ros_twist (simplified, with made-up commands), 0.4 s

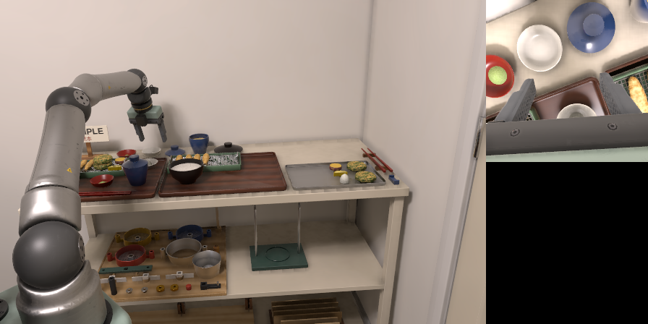R 591 498 908, 26 13 -96, 50 -87 1, 77. Base. Camera -138 -672 1333, 66 65 -37, 69 -72 -4

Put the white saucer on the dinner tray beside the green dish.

twist: {linear: {x: 0.001, y: 0.113, z: 0.007}, angular: {x: 0.12, y: -0.16, z: -0.23}}
gripper: {position: 0.077}
cmd_vel: {linear: {x: 0.000, y: 0.000}, angular: {z: 0.000}}
